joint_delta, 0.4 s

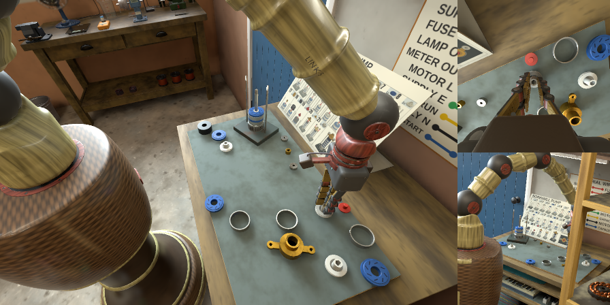R joints 40 42 26 69 0 43 -2, 561 -448 44, 1 0 -100, -62 -78 0, 16. Torso joints 299. Base. Camera 218 -561 555, 36 59 -72, 81 -58 -8

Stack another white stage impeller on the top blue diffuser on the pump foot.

R499486497506500510501496
